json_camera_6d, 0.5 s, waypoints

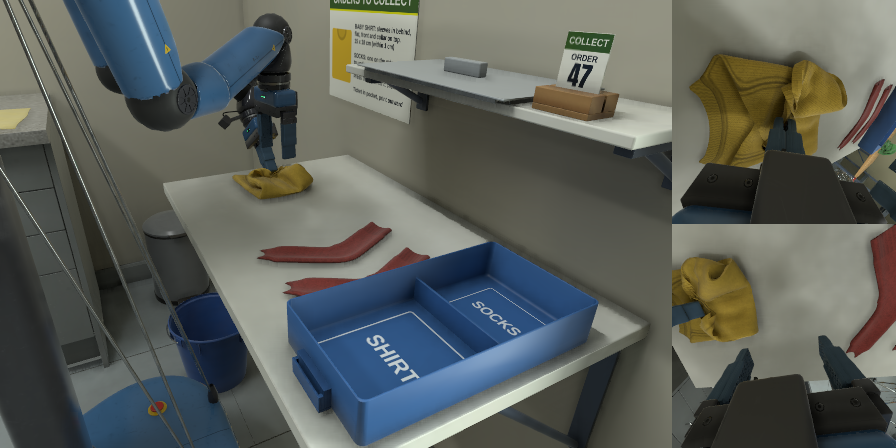R -126 -165 995, -1 90 43, 57 36 -74, 89. L -169 -144 1195, 31 95 -7, 47 -22 -85, 4. Base. Camera 1257, 1 -90 -44
{"right": {"position": [-0.126, -0.165, 0.995], "rotation": [0.818, -0.244, 0.520, 0.575, 0.358, -0.736], "gripper": 0.089}, "left": {"position": [-0.169, -0.144, 1.195], "rotation": [0.822, -0.233, 0.519, 0.474, -0.225, -0.851], "gripper": 0.004}, "base": [0.000, 0.000, 0.000]}

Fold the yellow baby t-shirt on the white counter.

{"right": {"position": [-0.126, -0.165, 0.995], "rotation": [0.818, -0.244, 0.520, 0.575, 0.358, -0.736], "gripper": 0.090}, "left": {"position": [-0.173, -0.153, 1.196], "rotation": [0.823, -0.233, 0.518, 0.467, -0.243, -0.850], "gripper": 0.000}, "base": [0.000, 0.000, 0.000]}
